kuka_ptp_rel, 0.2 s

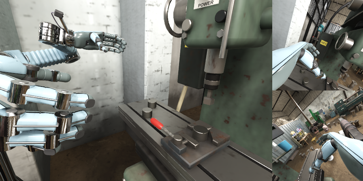R joints 96 62 -77 126 -154 82 -6, 598 -53 335, 62 73 -29, 75 -66 -5, 108, tips 16 23 126, 25 155 127, 7 155 127, -11 156 122, -28 156 103. L joints 45 88 -12 139 32 -102 141, 496 345 380, 86 -25 -45, -34 -93 -13, 94, tips 16 -33 128, 25 -143 127, 6 -143 127, -11 -144 122, -28 -145 107. Torso joints 469. Camera 742 -207 397, -26 91 -33, 96 27 -1

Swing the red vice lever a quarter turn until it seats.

R: PTP_REL {A1 0.00, A2 0.16, A3 0.04, A4 0.21, A5 0.03, A6 0.06, A7 0.01}
L: PTP_REL {A1 3.94, A2 -4.44, A3 -9.07, A4 -3.98, A5 -4.39, A6 0.34, A7 -7.30}
L: GRIP(73.2)
L: SET_thumb({thumb_x 0.0, thumb_y -6.7, thumb_z 0.3})
L: SET_index({index_x 0.0, index_y 8.9, index_z -0.2})
L: SET_middle({middle_x 0.0, middle_y 8.9, middle_z -0.1})
L: SET_ring({ring_x 0.0, ring_y 8.9, ring_z -0.1})
L: SET_little({little_x 0.1, little_y 7.7, little_z -0.5})
